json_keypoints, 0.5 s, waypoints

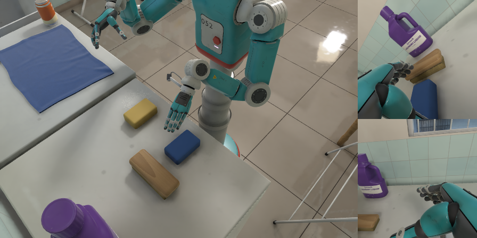R 376 -117 262, 31 79 -53, 94 -34 4, 63, tips 10 -8 81, 14 69 82, 3 70 83, -8 70 80, -19 69 68. L 361 96 81, 36 -3 -93, -86 -41 -32, 63, tips 10 17 76, 14 -79 76, 2 -79 77, -8 -79 74, -19 -75 63. Camera 671 448 729, -41 -43 -81, -70 71 -2
{"right": {"points": [339.6, -211.6, 326.2, 337.3, -102.8, 260.6, 415.6, -131.3, 263.6], "thumb": [9.8, -7.6, 81.3], "index": [13.9, 69.4, 82.1], "middle": [2.6, 69.8, 82.7], "ring": [-8.3, 70.1, 80.3], "little": [-18.6, 68.6, 67.6]}, "left": {"points": [317.4, 100.2, 192.4, 325.3, 79.3, 67.3, 396.7, 113.2, 94.0], "thumb": [10.1, 16.9, 75.9], "index": [14.1, -78.6, 76.1], "middle": [2.2, -79.1, 77.3], "ring": [-8.1, -79.4, 74.4], "little": [-18.5, -75.1, 62.9]}}

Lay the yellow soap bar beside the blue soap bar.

{"right": {"points": [339.6, -211.2, 326.2, 337.4, -102.5, 260.6, 415.7, -131.0, 263.7]}, "left": {"points": [318.5, 69.6, 191.7, 325.3, 72.3, 64.9, 398.9, 48.1, 95.8], "thumb": [9.6, 18.5, 75.1], "index": [14.2, -80.1, 74.9], "middle": [2.2, -80.7, 76.2], "ring": [-8.1, -80.4, 73.9], "little": [-18.8, -77.0, 60.9]}}
